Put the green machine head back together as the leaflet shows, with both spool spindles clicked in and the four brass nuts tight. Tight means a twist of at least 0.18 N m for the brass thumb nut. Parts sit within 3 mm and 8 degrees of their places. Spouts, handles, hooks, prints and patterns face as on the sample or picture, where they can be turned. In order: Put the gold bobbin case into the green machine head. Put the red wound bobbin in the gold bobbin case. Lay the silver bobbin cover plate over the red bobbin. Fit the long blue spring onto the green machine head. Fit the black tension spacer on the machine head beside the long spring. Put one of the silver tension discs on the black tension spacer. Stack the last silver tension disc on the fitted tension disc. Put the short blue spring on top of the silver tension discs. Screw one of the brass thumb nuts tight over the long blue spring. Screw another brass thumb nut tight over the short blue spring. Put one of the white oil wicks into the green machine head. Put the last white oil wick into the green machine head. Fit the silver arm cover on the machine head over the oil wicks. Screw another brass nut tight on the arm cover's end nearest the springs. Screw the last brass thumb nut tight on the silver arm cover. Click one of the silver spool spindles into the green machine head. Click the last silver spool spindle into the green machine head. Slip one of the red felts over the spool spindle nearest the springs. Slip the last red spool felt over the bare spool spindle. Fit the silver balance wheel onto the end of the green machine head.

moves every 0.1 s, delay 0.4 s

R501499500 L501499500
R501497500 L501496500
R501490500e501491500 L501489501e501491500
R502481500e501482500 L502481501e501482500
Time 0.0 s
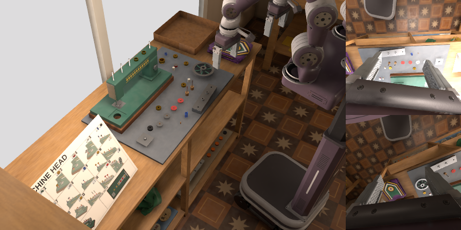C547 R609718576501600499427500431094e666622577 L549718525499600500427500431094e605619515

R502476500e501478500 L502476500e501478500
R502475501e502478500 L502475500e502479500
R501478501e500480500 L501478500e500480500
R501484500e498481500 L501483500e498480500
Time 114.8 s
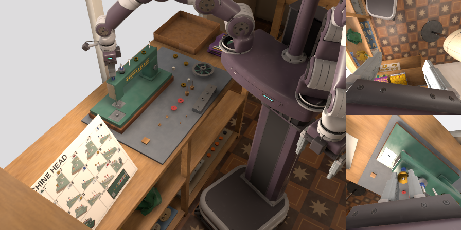C547 R435746541500600500479500598024e490645540 L596703393500600499560500420094e613608448

hold
R502498501500493501500
R502498501500473500500
R501499500500454500500
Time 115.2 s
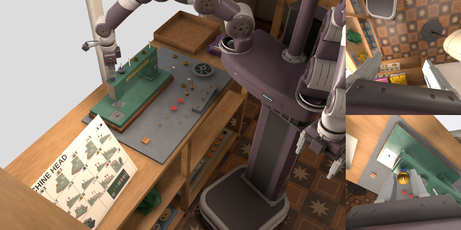C547 R435746541500600500478500598034e490646540 L596703393500600499560500420094e613608448

R501499500500446500500
R501499500501445500500
R501499500501445500500
R502499500500445500500
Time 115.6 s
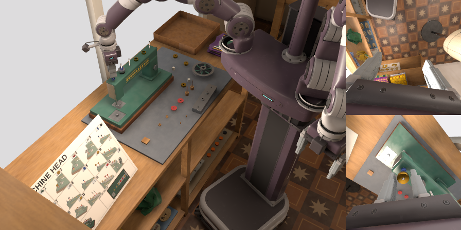C547 R435746541500600500461500592034e490645540 L596703393500600499560500420094e613607448

R502499500500445500500
R501499500501445500500
R501498500501445500500
R502499500501446500500
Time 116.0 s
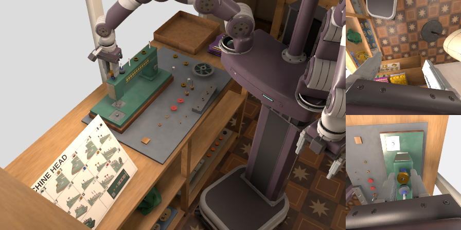C547 R435746541500600500406500533034e490646540 L596703393500600499560500420094e613608448

R501499500501445500500
R501499500500445500500
R502499500500446499500
R502499501501446500500
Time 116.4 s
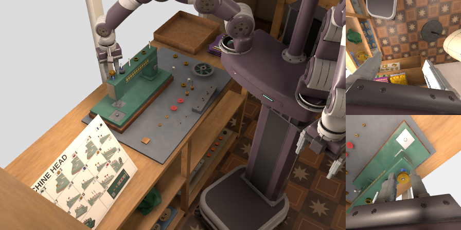C547 R435746541500600500412500452034e490646540 L596703393500600499560500420094e613607448

R501499500501445500500
R501499500501445500500
R501499500501445500500
R501498500501445500500
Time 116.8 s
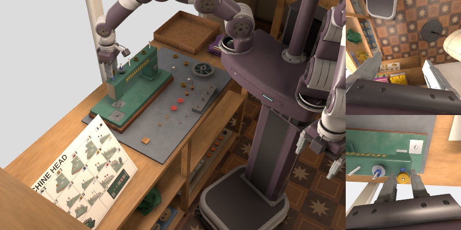C547 R435746541500600499477499403034e490646540 L596703393500600499560500420094e613607448

R501498500500445500500
R501499500500446500500
R501499501501446500500
R501499500501445500500
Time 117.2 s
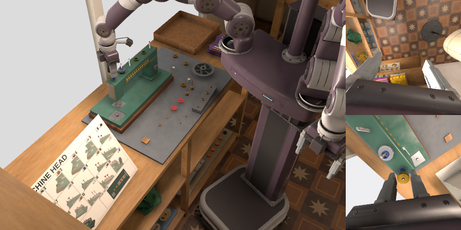C547 R435746541500600500557500418034e490646540 L596703393500600499560500420094e613607448

R502499500501445500500
R502499500501445500500
R501498500500445500500
R501498500500452500500
